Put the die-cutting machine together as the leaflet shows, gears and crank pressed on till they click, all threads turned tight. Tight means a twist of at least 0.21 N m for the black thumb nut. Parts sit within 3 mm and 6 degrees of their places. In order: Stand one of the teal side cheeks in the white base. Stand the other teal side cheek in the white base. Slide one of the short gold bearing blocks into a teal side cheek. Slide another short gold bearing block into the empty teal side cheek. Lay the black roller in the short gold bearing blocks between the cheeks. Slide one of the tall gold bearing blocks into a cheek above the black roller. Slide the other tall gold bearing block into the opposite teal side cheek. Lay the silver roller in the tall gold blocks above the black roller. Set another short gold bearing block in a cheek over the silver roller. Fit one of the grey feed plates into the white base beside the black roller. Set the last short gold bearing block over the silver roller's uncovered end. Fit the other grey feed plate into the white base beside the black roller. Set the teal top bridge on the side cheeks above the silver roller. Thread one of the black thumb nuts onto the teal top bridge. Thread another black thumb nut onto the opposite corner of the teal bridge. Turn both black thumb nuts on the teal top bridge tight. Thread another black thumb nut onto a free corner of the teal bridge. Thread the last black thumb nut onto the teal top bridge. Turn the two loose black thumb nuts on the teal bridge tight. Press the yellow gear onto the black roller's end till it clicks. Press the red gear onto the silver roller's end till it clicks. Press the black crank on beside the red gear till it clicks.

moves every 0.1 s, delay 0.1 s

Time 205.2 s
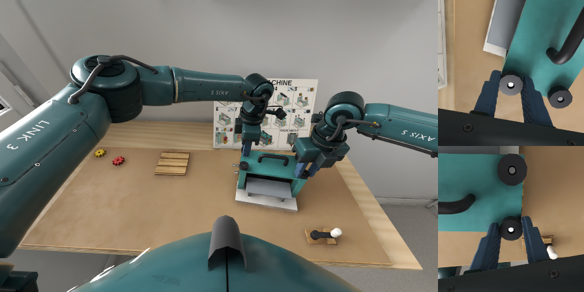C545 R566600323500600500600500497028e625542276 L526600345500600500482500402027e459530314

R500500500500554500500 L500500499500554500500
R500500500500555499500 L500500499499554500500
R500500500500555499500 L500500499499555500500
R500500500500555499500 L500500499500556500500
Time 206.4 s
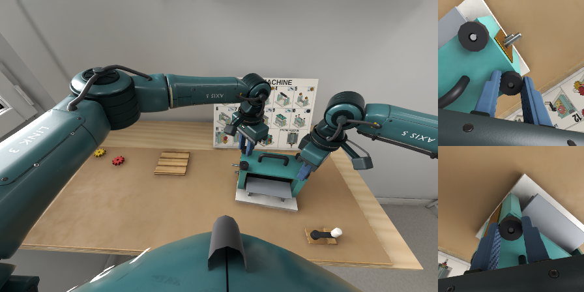C545 R566599322500600500418500442028e625543276 L526599345502600501456501590027e456535315

R500500500500554499500e500497501 L500501500500554500500
R500500500500554499500 L500501500500554500500
R500500500500554499500 L500501500500554500500
R500500500500554499500 L500500500500554501500
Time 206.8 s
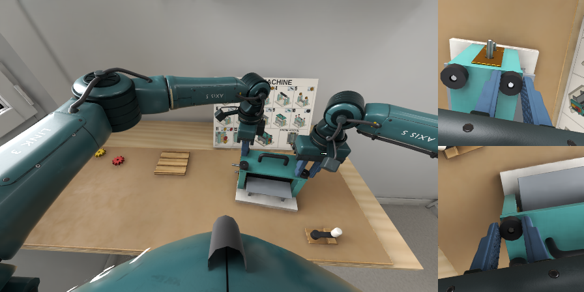C545 R566599322500600500402500522028e625543276 L526599345502600500537499593027e456536315

R500500500499555499500 L500501500500555500500
R500500500499555499500 L500501499499555500500
R500500500499555499500 L500501500499555500500
R500500500499551499500 L500501500500551500500
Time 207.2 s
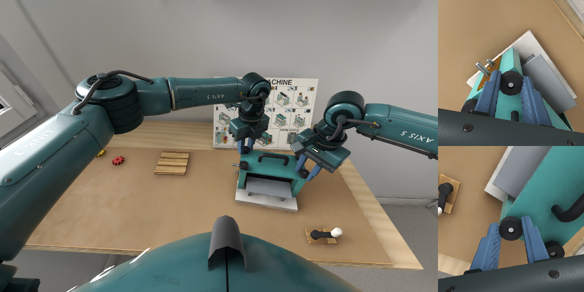C545 R566599322500600500450500587028e625544276 L526599345502600499593499536026e457537315

R500500500500532499500e499499501 L500501500500531500500
hold
L499501500500503500500
R501500500500501500500
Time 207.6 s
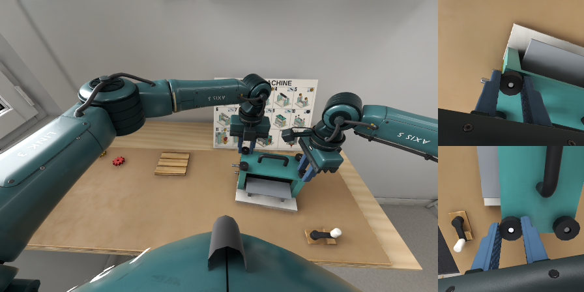C545 R566600322501600499496501600026e625545276 L526600345501600499599499489026e457538315

R501500500500503500500
R501500500500515500500
R501500500500525500500
R501500500500519500500
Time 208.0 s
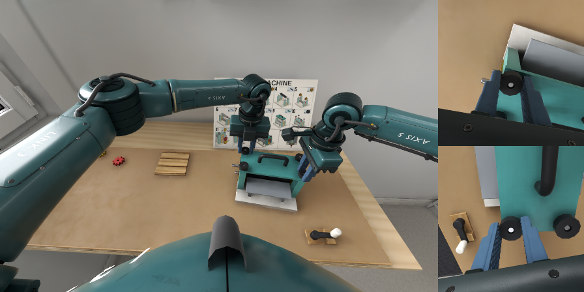C545 R566600322501600499504501600026e625545276 L526600345501600499599499489026e457538315

hold
R500500500
hold
R500500500500503500514 L500501500500501500514
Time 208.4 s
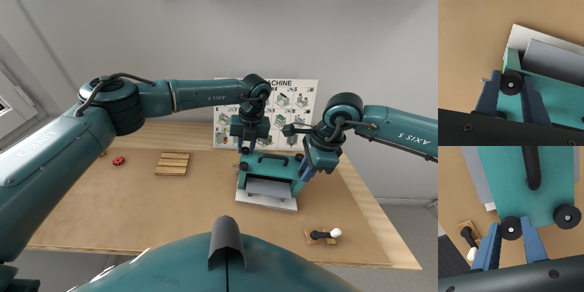C545 R566600322500600500519500598026e625545276 L526600345501600499599498489026e457538315

hold
L500500500
R500500500
hold
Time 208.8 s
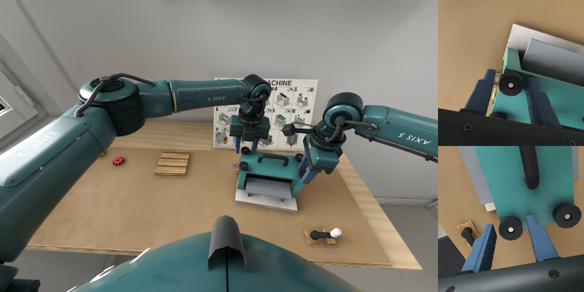C545 R566600322500600500521500598040e625545276 L526600345501600499599499488040e457538315

hold
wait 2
R500499500 L498498500
R500491500 L492488501500499501500
R500481500 L484479503500497501500
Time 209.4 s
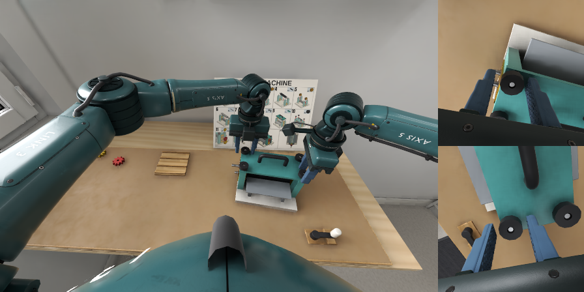C545 R566600322500600499521500598040e625545276 L525599345501600499599499488040e456538315

R500475500 L468479506502493502500
R499475500 L452484509503490504500
R499484500 L445490510503489504500
R500495500 L446495509502489503500
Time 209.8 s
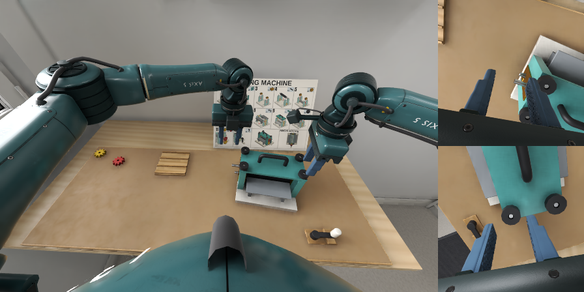C545 R566589323500600500521500598040e625542276 L509591348497600502600503499040e445532316

L445498509502489504500
L444499510503489504500
L445500510504489504500
L445500509504489504500
